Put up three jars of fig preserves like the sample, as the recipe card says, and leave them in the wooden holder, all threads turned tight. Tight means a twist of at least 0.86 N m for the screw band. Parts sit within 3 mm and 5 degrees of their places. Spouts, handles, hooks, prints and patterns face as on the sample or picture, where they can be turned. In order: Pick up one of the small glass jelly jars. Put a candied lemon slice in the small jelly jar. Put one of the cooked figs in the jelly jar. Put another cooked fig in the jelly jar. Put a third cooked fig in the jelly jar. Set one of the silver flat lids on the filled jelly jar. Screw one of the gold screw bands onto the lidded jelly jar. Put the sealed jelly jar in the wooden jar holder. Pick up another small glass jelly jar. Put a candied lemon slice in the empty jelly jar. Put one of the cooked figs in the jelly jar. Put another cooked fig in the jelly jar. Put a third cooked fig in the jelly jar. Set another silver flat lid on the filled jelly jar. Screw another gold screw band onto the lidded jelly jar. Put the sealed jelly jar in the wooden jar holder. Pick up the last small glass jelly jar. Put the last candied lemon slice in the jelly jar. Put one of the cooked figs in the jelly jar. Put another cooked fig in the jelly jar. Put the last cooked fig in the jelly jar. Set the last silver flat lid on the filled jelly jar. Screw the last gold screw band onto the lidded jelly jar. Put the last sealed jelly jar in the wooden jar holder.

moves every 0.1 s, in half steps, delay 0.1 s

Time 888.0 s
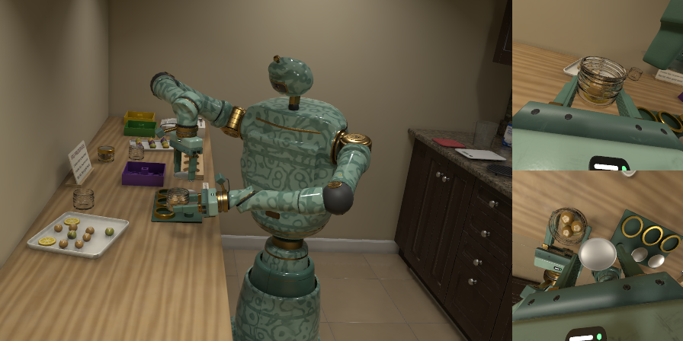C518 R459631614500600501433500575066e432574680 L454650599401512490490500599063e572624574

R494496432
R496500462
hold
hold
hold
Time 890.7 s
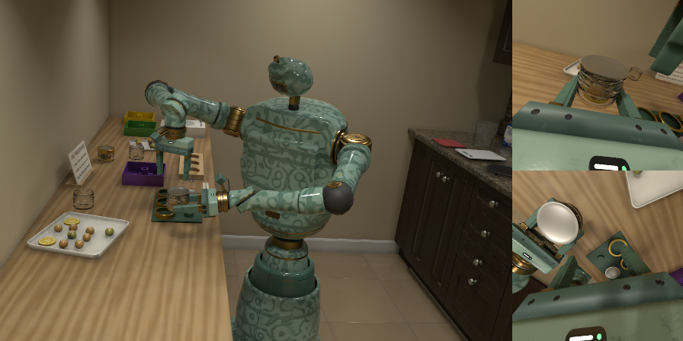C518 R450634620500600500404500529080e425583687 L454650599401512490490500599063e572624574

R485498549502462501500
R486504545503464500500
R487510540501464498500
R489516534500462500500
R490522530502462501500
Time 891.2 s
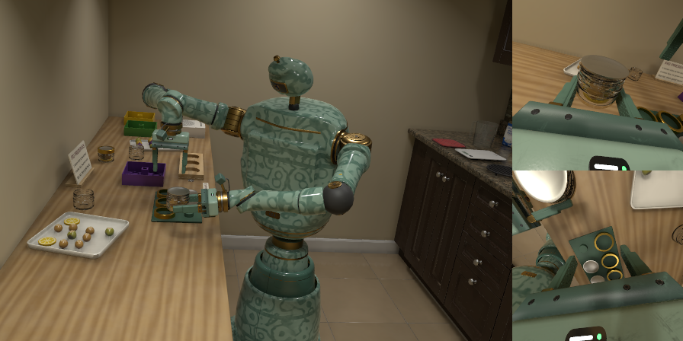C518 R446635632500600500400500494080e420588699 L454650599401512490490500599063e572624574

R492530524502464501500
R494538521501464498500
R496542515500462500500
R496546512500462500500
R497548510500462500500
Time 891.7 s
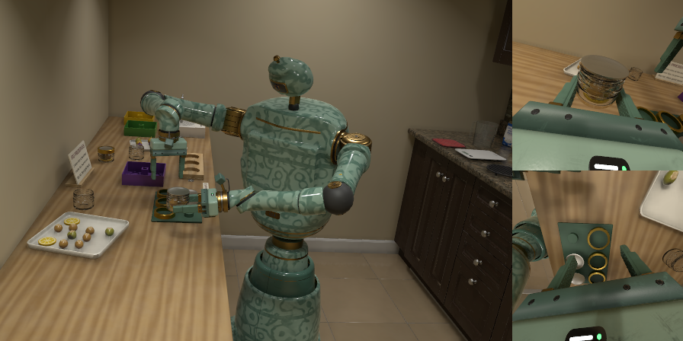C518 R443644638500600500409500459080e418596705 L454650599401512490490500599063e572624574

R497550510500462500500
R499550512500464500500
R497548510500464500500
R498542509500468500500
R500534507500474500500
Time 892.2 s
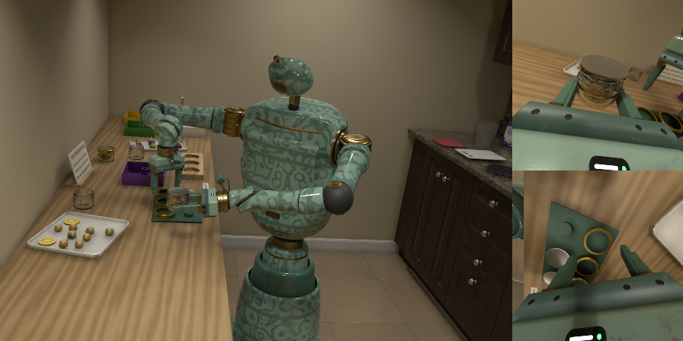C518 R442658641500600500429500430080e417606708 L454650599401512490490500599063e572624574

R500518503500486500500
hold
R502498501
hold
R500504503
R502524501
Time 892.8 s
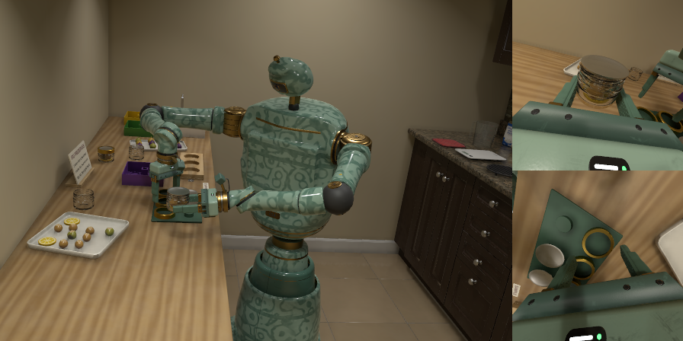C518 R442663641500600500438500421080e417609709 L454650599401512490490500599063e572624574

R502544501
R500546500
R500540500
R502534501
R502528501
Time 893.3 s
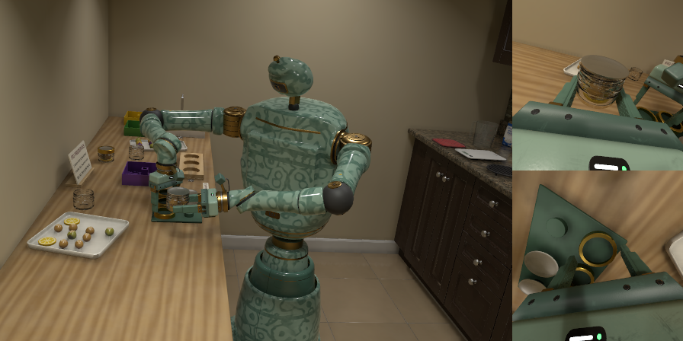C518 R442673641500600501438500422080e417614708 L454650599401512490490500599063e572624574

R502516501
hold
hold
R500498500500500500460
R500498500500500500460
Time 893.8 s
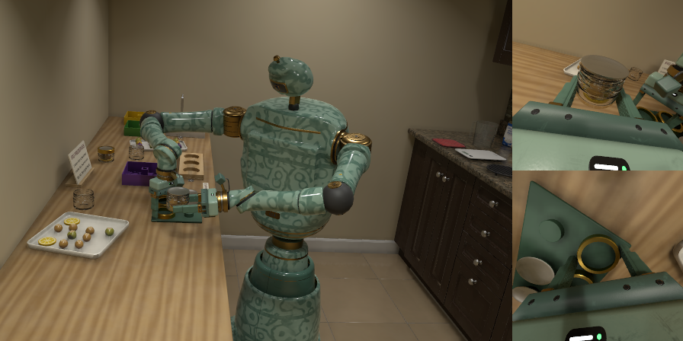C518 R442677641500600500438500422080e417616708 L454650599401512490490500599063e572624574

R502498501500500500490
R502498501500500500490
R500498500500500500490
hold
hold
hold
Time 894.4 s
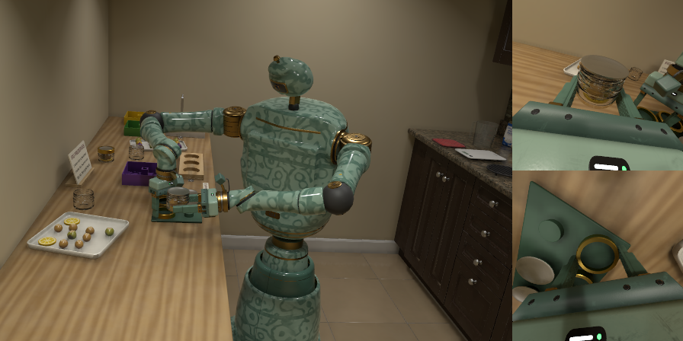C518 R442676641500600501438500422072e417616708 L454650599401512490490500599063e572624574

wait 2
R503472500
R505444494500498500500
R510428477500494500500
R516420459500488500500
R519416449500486500500
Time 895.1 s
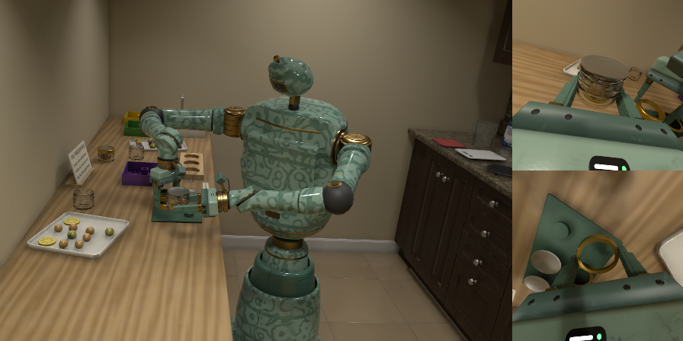C518 R444664638500600500441500420072e417611706 L454650599401512490490500599063e572624574

R521416446500486500500
R521416446500486500500
R521414446500484500500
R522420441499484502500
R524426435497484500500
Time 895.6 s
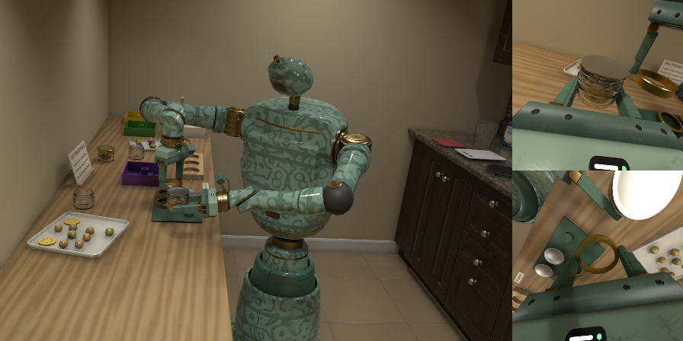C518 R449641623500600501453501412072e420598690 L454650599401512490490500599063e572624574

R529444426498484499500
R532464419500486500500
R530482422499488502500
R523494437499490502500
R514500465497494500500
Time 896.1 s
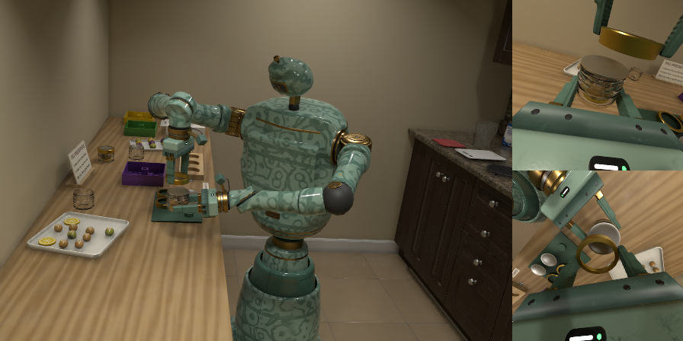C518 R456630602500600501465501406072e431590670 L454650598401512490490500599063e572624574

hold
hold
R500500500500500500500
hold
R502500501
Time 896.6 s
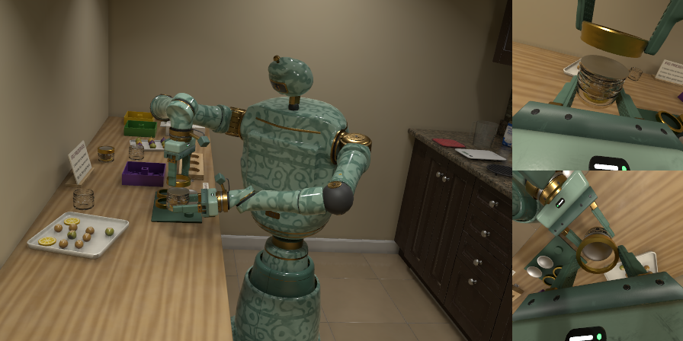C518 R457630599500600500467500406072e434591666 L454650599401512490490500599063e572624574

R500502503
R500514503
R503528502
R503530502
R502524501
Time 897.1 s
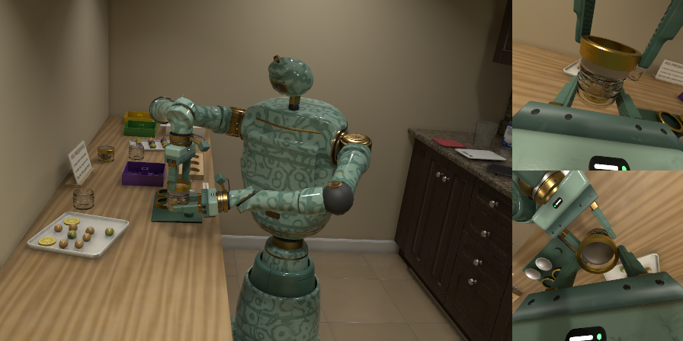C518 R458635599500600500467500406072e434593666 L454650599401512490490500599063e572624574

R502512501
hold
hold
R499506502
R499512502500504500500
R500508500500530500500e499504502
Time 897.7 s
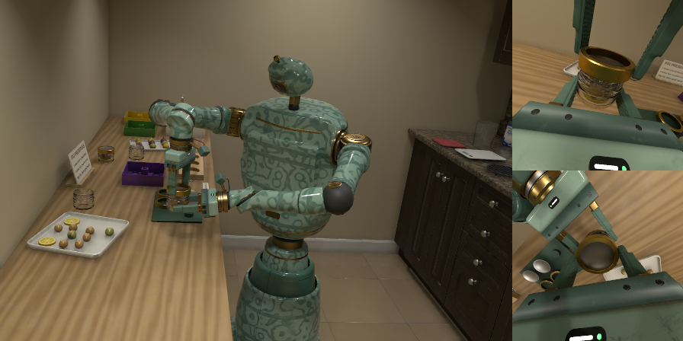C518 R458638600500600500467500406072e433596666 L454650599401512490490500599063e572624574

R502500501500560500500
R502500501500584500500
R502500501500598500500
R500500503500602500500
R500500503500604500500
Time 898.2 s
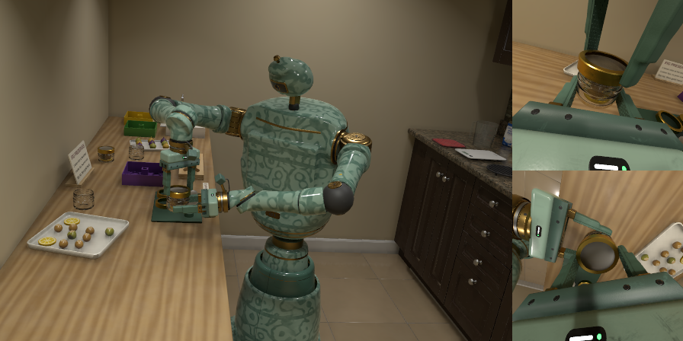C518 R458639599500600500420500440072e433591667 L454650599401512490490500600063e572624574

R502498501500602500500
R502498501500604500500
R502498501502604501500
R502498501502602501500
R502498501500604503500
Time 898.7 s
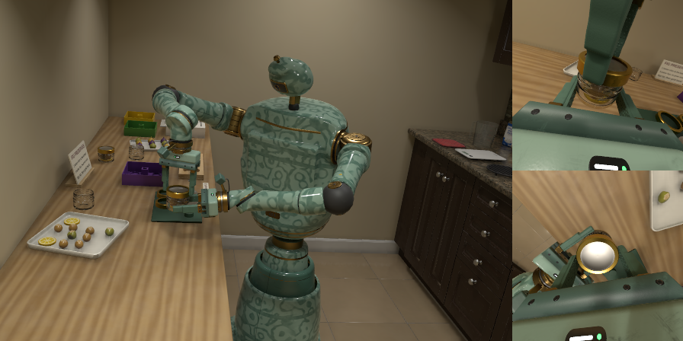C518 R458639599501600500406501533072e436582668 L454650599401512490490500600063e572624575

R500498503500604503500
R500498503500604503500
R499498502502602501500e514476501
R499498502502590501500e510488497
R499498502502574501516
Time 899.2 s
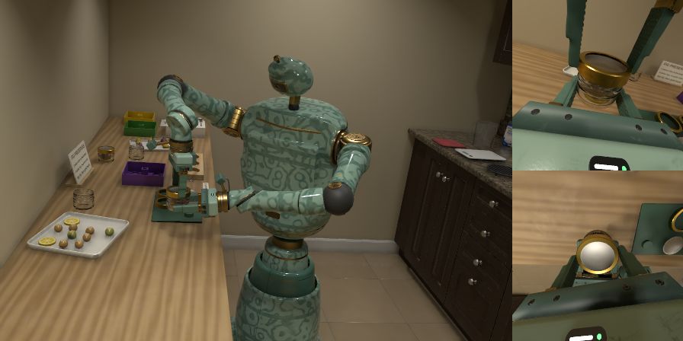C518 R458639599500600500474501597072e439574669 L454649599401511490490499600063e572624575

R500498503502544501500
hold
hold
R502500501500494500500
R502500501500468500500
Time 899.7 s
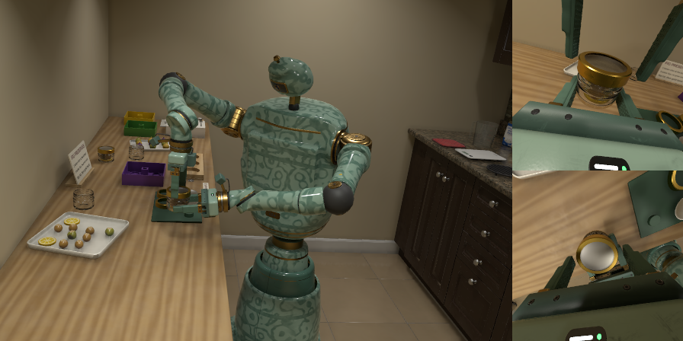C518 R458639600500600500510500600088e441572669 L454650599401512490490500599063e572624574

R502498501500438500500
R500498500500416500500
R499500502500402500500
R499500502500396500500
R502500501500394500500
